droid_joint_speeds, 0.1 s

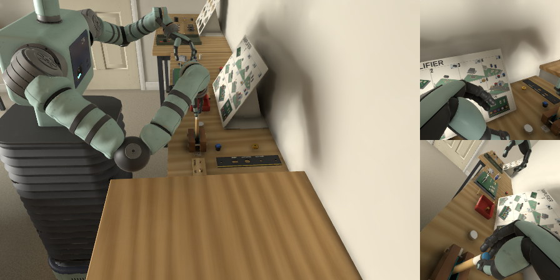R joints 51 31 -31 104 -144 101 132, 465 -46 149, 0 -1 -100, 25 97 -1, 10, tips 12 28 104, 21 51 105, 5 51 105. L joints 18 64 4 131 97 -78 81, 424 225 243, 0 -64 -77, -100 0 0, 44, tips 12 -11 105, 20 -68 106, 5 -68 106. Torso joints 267. Base. Camera 429 -927 673, 8 80 -59, 100 -7 3

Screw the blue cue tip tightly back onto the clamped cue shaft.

[0.64, 0.07, -0.55, -0.98, 1.18, 0.37, -2.35, 0.84, 0.000, 0.000, 0.000, 0.000, 0.000, 0.000, 0.000, 0.000, 0.000, -0.01, 0.00, 0.01, 0.01, 0.00, 0.00, 0.00, 0.45, 0.000, 0.000, 0.000, 0.000, 0.000, 0.000, 0.000, 0.000, 0.000, 0.000, 0.000, 0.000, 0.00]
